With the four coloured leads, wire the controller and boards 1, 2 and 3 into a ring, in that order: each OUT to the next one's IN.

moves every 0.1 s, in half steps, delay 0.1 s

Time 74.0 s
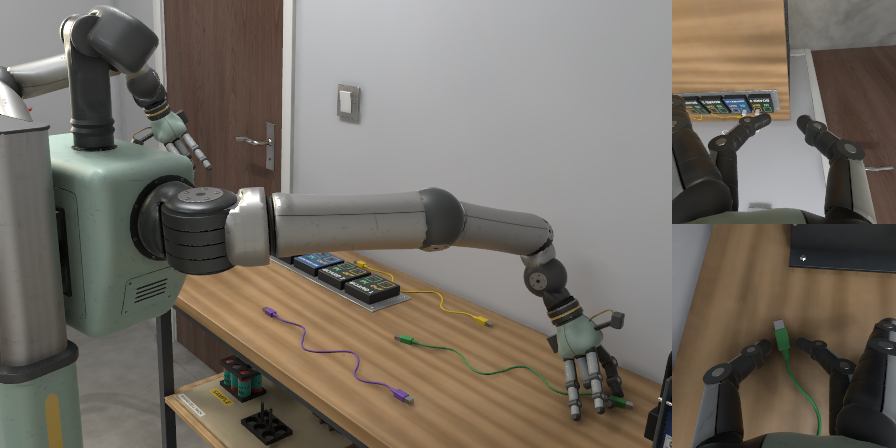C517 R627654511548576457434499425025t500477645i523600632m500520647r477600632e538574500 L409594663536591522448500585029t500524645i523397629m500477647r477397629e315545623

Rt500505500i500503497m500494500
Rt500506500m500494500
Rm500495500
Rt500507500m500494500
Rt500507499m500494500
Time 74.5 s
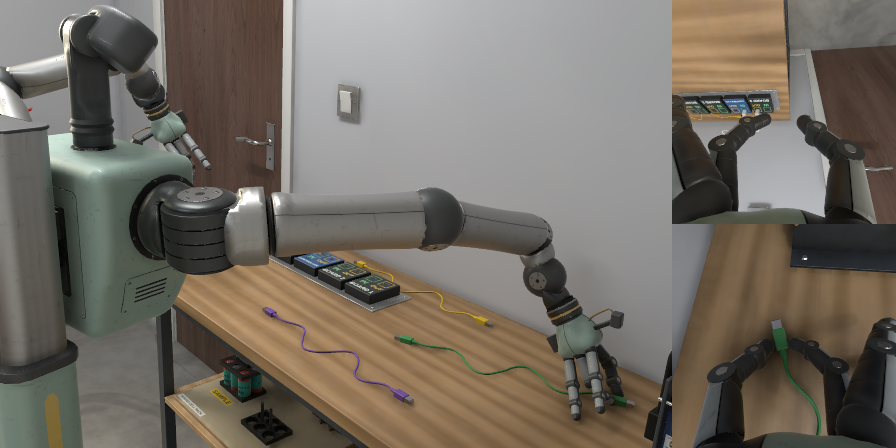C517 R627654511549576457434500425015t500479646i523599632m500512647r477600632e538574501 L409595663536590522448500585029t500524645i523397629m500477647r477397629e315545623

Rt500508499m500494500
R495508493t500510496i500503497m500488494r500502498
Rt500525488i500501499m500468479r500499500
Rt500537478i500498502m500454461r500497503
R495502493t500539475i500495504m500453457r500495504
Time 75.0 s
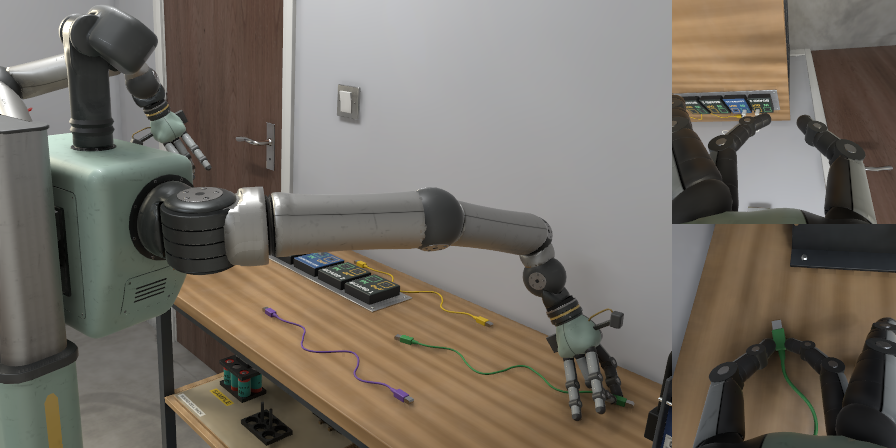C517 R627654511549576457434500425009t500482645i523598633m500508646r477598633e538574501 L409595663536590522448500585029t500524645i523397629m500477647r477397629e315545623

R495492493t500539475i500494504m500453457r500494504
R493476492t500538476i500494504m500452457r500494505
R485460493t500535479i500494504m500454461r500493505
R467450491504502499500t500531483i500493504m500459469r500493504
R448444492509504495500t500525488i500493504m500465477r500493504
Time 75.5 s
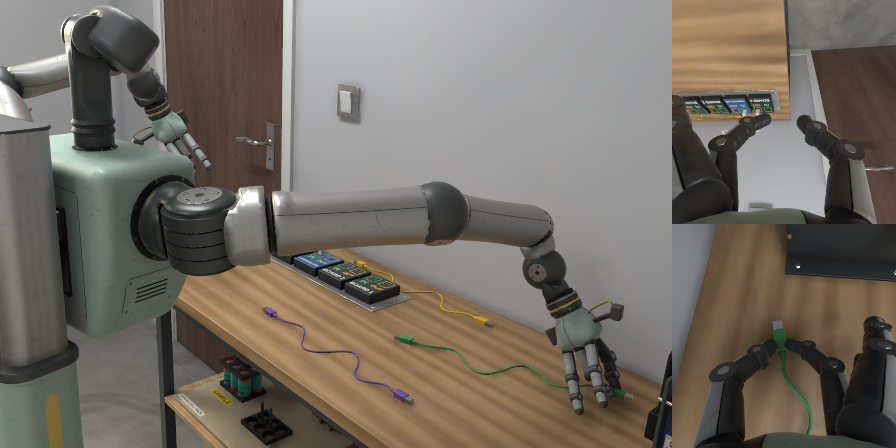C517 R625649510547577457434499425008t500483644i523590639m500508646r477590639e538570497 L409594663536591522448500586029t500524645i523397629m500477647r477397629e315545623

R427442499518510491500t500521491i500493504m500471483r500494503
R411444512526516488500t500524488i500493504m500466478r500494503e493442430
R404450529535520485500t500528486m500462473e487434447
R400458546541526483500t500532482i500497501m500458467r500496502e484438461
R402466558546528485500t500535479m500455462r500497501e487456475
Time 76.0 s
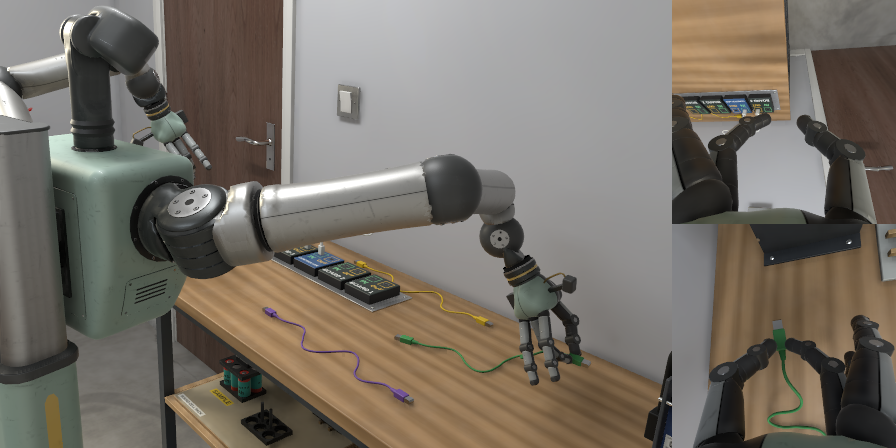C517 R603635514552580469426524437008t500483645i523580645m500509646r477581644e538555476 L409594663536591522448500585029t500524645i523397629m500477647r477397629e315546622

R405472567548530486500t500537476m500452456e489466487
R407476577551530488500i500498500r500498501e494478500
R410478585552530491500t500537477e496484512
R414482585553530493500e497486520
R417486586552530496500e492472535
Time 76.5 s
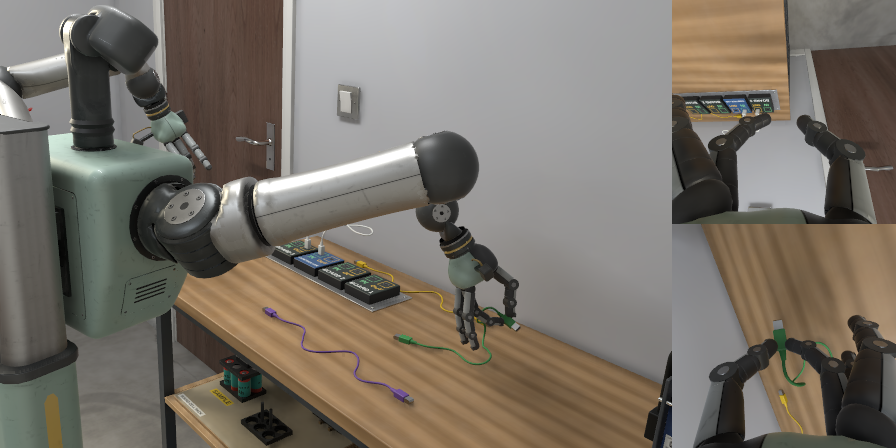C517 R578629536557582492419554477007t500484644i523577645m500509646r477578645e535547473 L409594663536591522448500585029t500524645i523397629m500477647r477397629e315545623

R422490584549526499500e491470540
R430492581546524502500e494482543
R432494583546526504500e497492548
R430494588549526505500t500534480m500453460r500499500e495494555
R431496591549524505500t500535479m500453459e494498558
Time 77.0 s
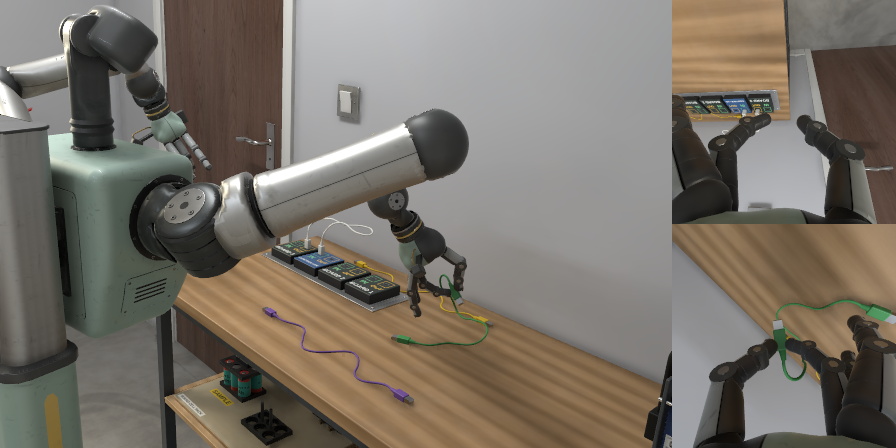C517 R558626560559580515420555524007t500484644i523577645m500509646r477578645e533541484 L409594663536590522448500585029t500524645i523397629m500477647r477397629e315545623

R432498593548524510500t500536478m500451456e492502565
R433500595549524512500e491504567
R434502599550524514500t500534479i500500501m500453459e488508573
R436506603549522516500t500535479e485516576
R437508606549520516500t500536478m500451456e484522576
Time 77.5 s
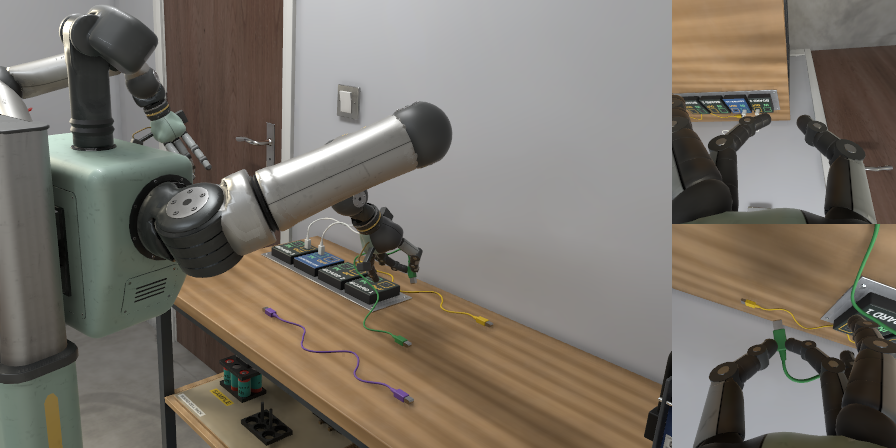C517 R540626588558573537426528561008t500484644i523578645m500509646r477577646e530541502 L409594663536590522448500585029t500524645i523397629m500477647r477397629e315545623

R443512604545518518500t500537477m500452457r500501500e480530578
R448516602540516517500e484544572
R459522596531512514500e484548566
R471526583521508509500
R483526568512504504500
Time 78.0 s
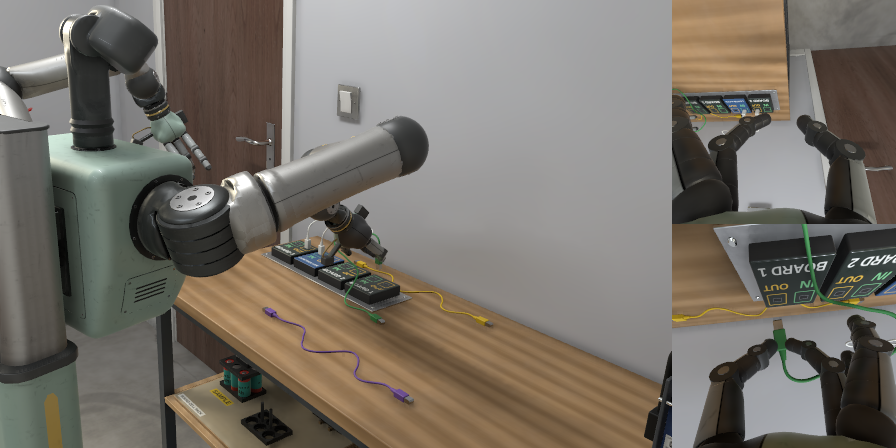C517 R527631617555565552435493576007t500484644i523577646m500509646r477578645e525550522 L409595663536590522448500585029t500524645i523397629m500477647r477397629e315545623

R492524552505500502500
R499518532503500501500
R505512513
R503504503t500533481i500499500m500456465r500499500
Rt500528486i500497501m500461473r500497501
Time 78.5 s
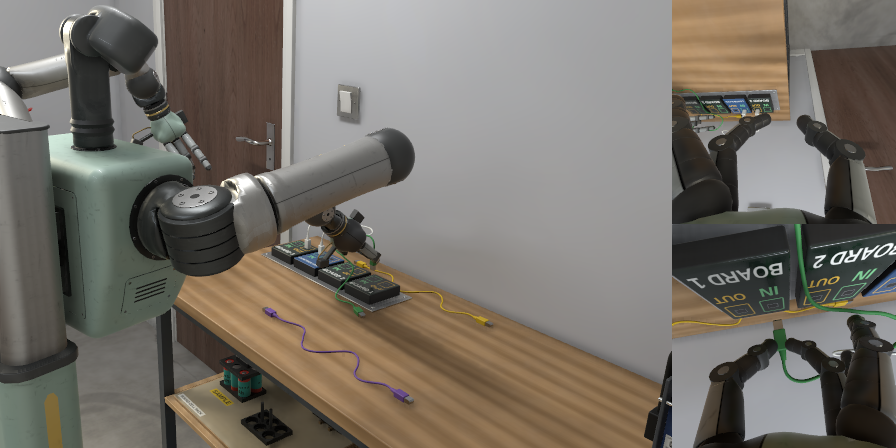C517 R526636628555564554437490577007t500484644i523577646m500509646r477578646e521556532 L409595663536590522448500585029t500524645i523397629m500477647r477397629e315545622

Rt500522490i500496501m500468481r500496502
Rt500519492m500473485r500497501
Ri500500499r500499500
Ri500502499r500501499
R502498495
